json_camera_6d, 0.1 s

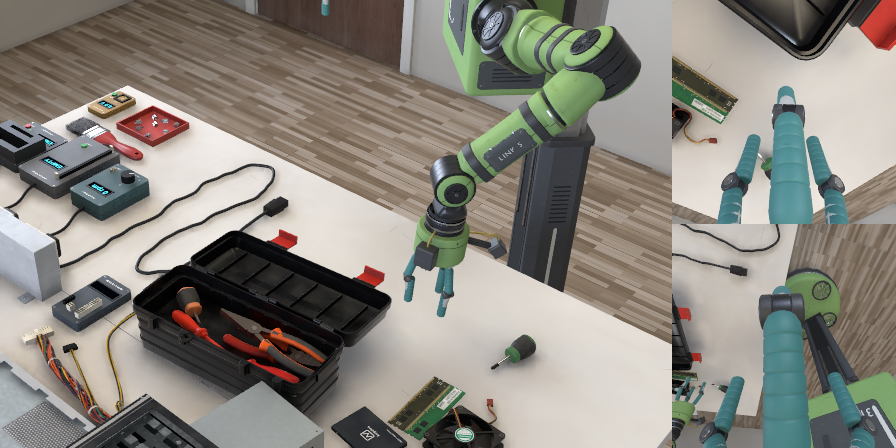R -25 -419 2007, -2 82 58, -9 -58 81, 102. L 155 121 1760, -10 81 57, -47 -55 69, 57. Camera 1960, 2 -82 -58
{"right": {"position": [-0.025, -0.419, 2.007], "rotation": [-0.996, 0.033, -0.088, -0.091, -0.576, 0.812], "gripper": 0.102}, "left": {"position": [0.155, 0.121, 1.760], "rotation": [-0.875, 0.201, -0.441, -0.474, -0.546, 0.691], "gripper": 0.057}}

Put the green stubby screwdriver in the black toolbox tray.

{"right": {"position": [-0.025, -0.419, 2.007], "rotation": [-0.996, 0.033, -0.088, -0.091, -0.576, 0.812], "gripper": 0.102}, "left": {"position": [0.230, 0.137, 1.763], "rotation": [-0.944, 0.140, -0.298, -0.324, -0.566, 0.758], "gripper": 0.057}}
